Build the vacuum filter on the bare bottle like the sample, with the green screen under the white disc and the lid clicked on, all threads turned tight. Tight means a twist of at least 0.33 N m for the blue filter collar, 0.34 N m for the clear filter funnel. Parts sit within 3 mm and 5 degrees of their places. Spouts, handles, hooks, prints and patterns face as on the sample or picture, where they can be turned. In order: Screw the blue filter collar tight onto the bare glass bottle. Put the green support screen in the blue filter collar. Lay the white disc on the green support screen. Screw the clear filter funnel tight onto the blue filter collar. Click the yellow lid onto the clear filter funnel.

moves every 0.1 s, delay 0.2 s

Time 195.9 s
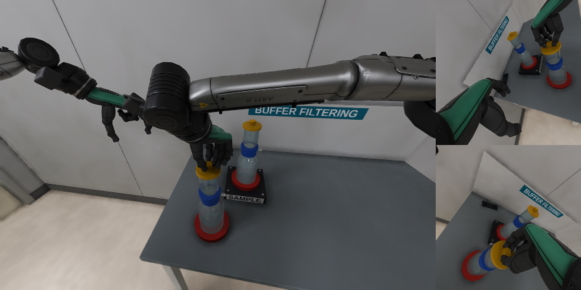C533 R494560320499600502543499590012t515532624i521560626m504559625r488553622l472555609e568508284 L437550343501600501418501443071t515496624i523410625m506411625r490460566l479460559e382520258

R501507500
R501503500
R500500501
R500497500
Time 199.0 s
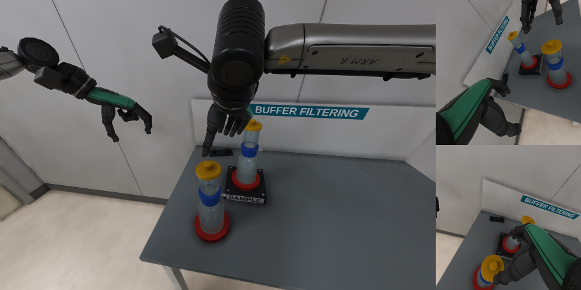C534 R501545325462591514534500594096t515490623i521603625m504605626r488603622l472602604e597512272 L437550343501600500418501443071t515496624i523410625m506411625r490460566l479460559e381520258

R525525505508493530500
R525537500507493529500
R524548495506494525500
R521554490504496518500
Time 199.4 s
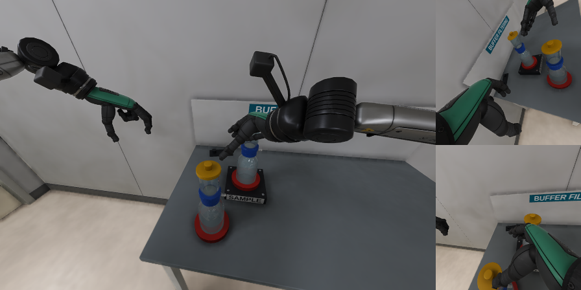C534 R510552328425564518523500597096t515488623i521606624m504606626r488607622l472603603e619533256 L437550343501600500418501443071t515496624i523410625m506411625r490460566l479460559e382520258

R516552487502497512500
R510541489501498507500
R506530492500499504500
R504524493500500502500
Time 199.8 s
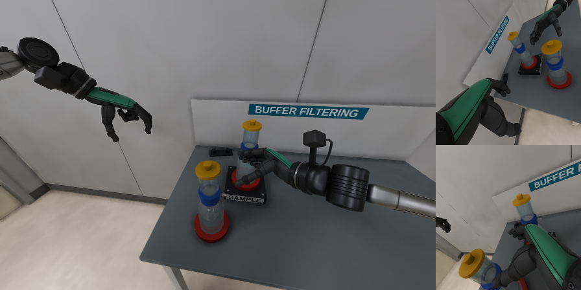C534 R518573323411543515517500599096t515488623i521606624m504606626r488607622l472603603e625547242 L437550343501600500418501443071t515496624i523410625m506411625r490460566l479460559e381520258

R504523493501500502500
R505523493501499502500
R506526493500499502500
R506528492500500502500
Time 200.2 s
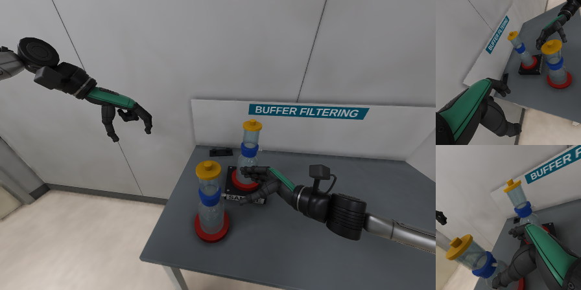C534 R520583320409540515516500599096t515488623i521606624m504606626r488607622l472603603e625556236 L437550343501600500418501443071t515496624i523410625m506411625r490460566l479460559e382520258

R506529492500500503500
R500532492500500503500
R491537493500500503500
R484532495500500502500
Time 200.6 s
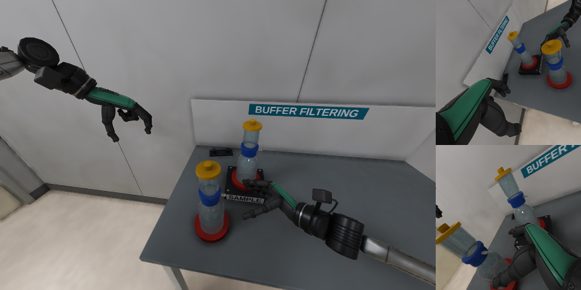C534 R522595317408536514515500599096t515488623i521606624m504606626r488607622l472603603e622569228 L437550343501600500418501443071t515496624i523410625m506411625r490460566l479460559e382520258

R481520499
R485509501e486520500
R493503501500500500500e493510499
hold
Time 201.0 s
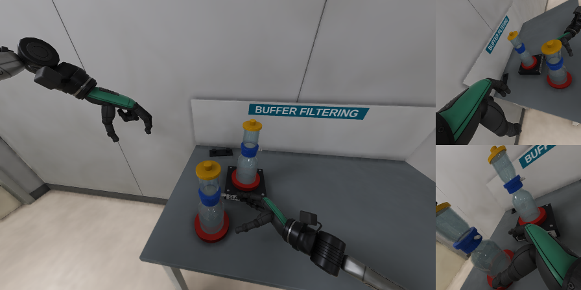C534 R515606316407534514515500599096t515488623i521606624m504607626r488607622l472603603e615582225 L437550343501600500418501443071t515496624i523410625m506411625r490460566l479460559e382520258

hold
hold
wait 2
R489505502e489513502
R477510504e477526502
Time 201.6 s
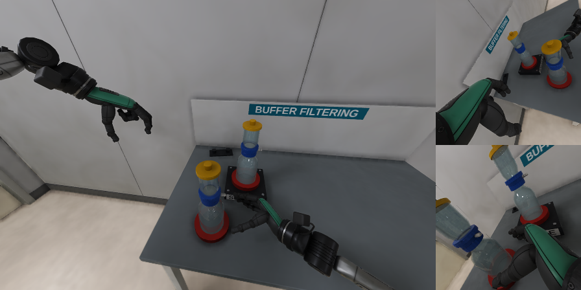C534 R515607316407534514515500599096t515488623i521606624m504607626r488607622l472603603e615582225 L437550343501600500418501443071t515496624i523410625m506411625r490460566l479460559e382520258

R471512505e470532501
R471511505e468530500
R474510504e469526499
R477508503e471521498
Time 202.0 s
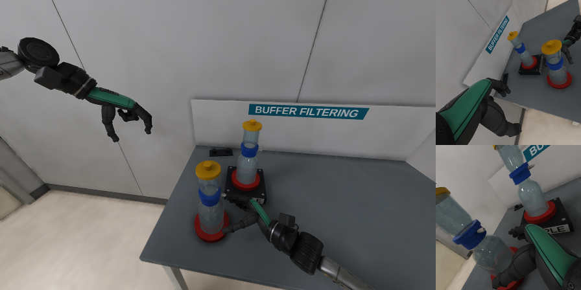C534 R505611318407534514515500599096t515488623i521606624m504607626r488607622l472603603e603594226 L437550343501600500418501443071t515496624i523410625m506411625r490460566l479460559e382520258

R483506502e477515497
R489504502e484510498
R494502501e492505499
Re497502499
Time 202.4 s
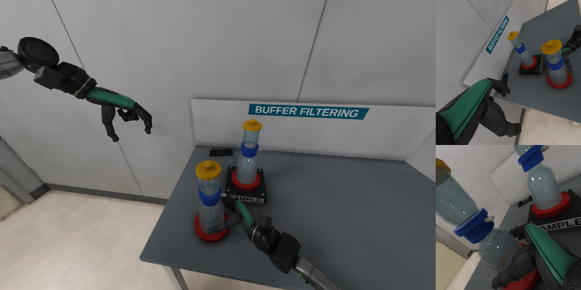C534 R496614319407534514515500599096t515488623i521606624m504607626r488607622l472603603e594601225 L437550343501600500418501443071t515496624i523410625m506411625r490460566l479460559e382520258

hold
hold
Rt500509502i500497501m500497500r500497500l500497502
R501500500500501500500t500514501i500491501m500491499r500491500l500493504e495504494
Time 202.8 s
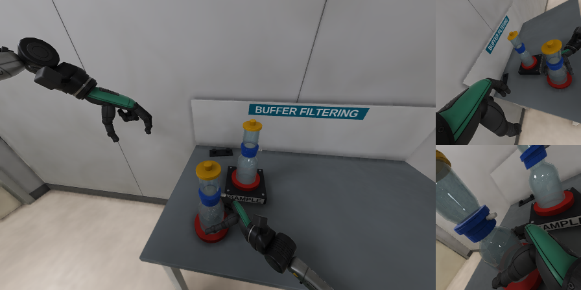C534 R495615320407534514515500599096t515488623i521606624m504607626r488607622l472603603e593602225 L437550343501600500418501443071t515496624i523410625m506411625r490460566l479460559e382520258

Rt500516501i500489501m500488500r500488500l500490505
Rt500512500i500488500m500488500r500488500l500490504
R500499500t500498500i500489500m500488500r500488500l501490503
Rt500507501i500499501m500499500r500499500l500496501
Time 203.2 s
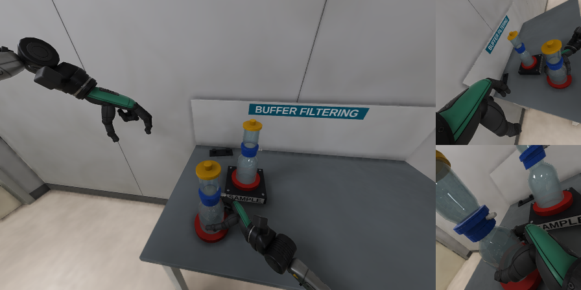C534 R495615319407534515516500599080t515500624i521595625m504595625r488595622l472593608e591603224 L437550343501600500418501443071t515496624i523410625m506411625r490460566l479460559e382520258

Rt501521500i500495501m500499500r500499500l500503499
Rt501535498i499491501m500498500r500499500l500504499
Rt502536497i499486500m500494499r500497500
Ri499484501m500492500r500495501
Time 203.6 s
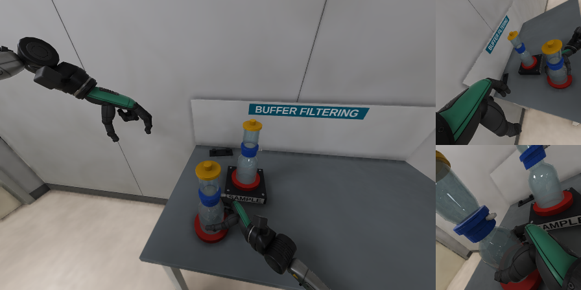C534 R495614319407534515516500599078t515501624i521594626m504595625r487595621l472591608e591603223 L437550343501600500418501443071t515496624i523410625m506411625r490460566l479460559e382520258

R500499501500503500500t502532498i500484501
R500499500500505500500t502532497e481510483
R500499499500505500500t502533497r501496500e479510482
R500499499500504500500e482508485
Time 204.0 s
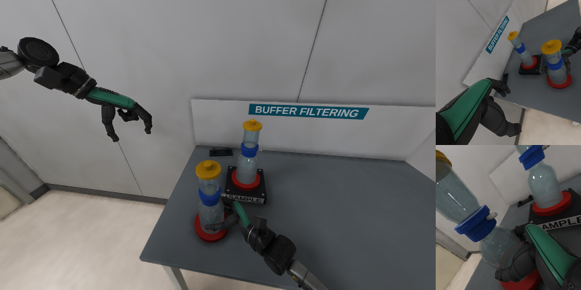C534 R495614319408534518519500598078t515502624i521594626m504595625r487595622l473592608e588605220 L437550343501600500418501443071t515496624i523410625m506411625r490460566l479460559e382520258

R500500500500503500500e489505491
hold
hold
hold
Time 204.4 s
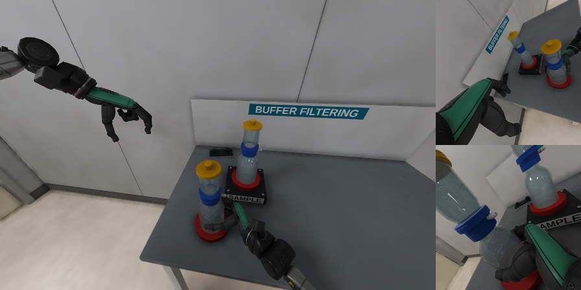C534 R495614319409534522523500597077t515502624i521594626m504595625r488595621l473592608e583607216 L437550343501600500418501443071t515496624i523410625m506411625r490460566l479460559e382520258

Rt501516500i500492501m500496500r500498500
R500499500500499500500t499500500i500499500m500499500r500500501e499500500
Rt500499500i500501500m500501500r500501500l500501500
Rt500499500i500502500m500502500r500502500l500502499
Rt500499500i500502500m500503500r500503500l500503499
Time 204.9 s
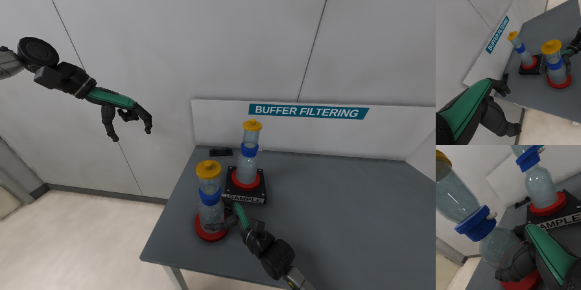C534 R495614320409534521523500597080t515500624i521595625m504595625r487596622l473592608e583607216 L437550343501600500418501443071t515496624i523410625m506411625r490460566l479460559e382520258

R503499499t500498500i500502500m500503500r500503500l500503499
R517494495t500491500i500505500m500508500r500508500l500508497e507497489
R532488492500501500500t501489499i500506500m500508500r500508500l500508496e512494479
R541484489i500506499l500508496e523487478
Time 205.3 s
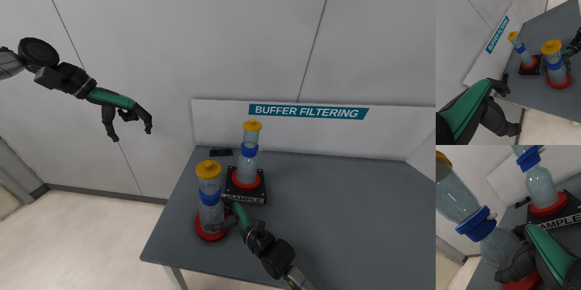C534 R497614319409534521523500597086t515497624i521598625m503599625r487599622l473595607e584606214 L437550343501600500418501443071t515496624i523410625m506411625r490460566l479460559e382520258

R543483489l499507496e535479484
R535487492t500499500e535478491
R524491495
R512495497l499502499
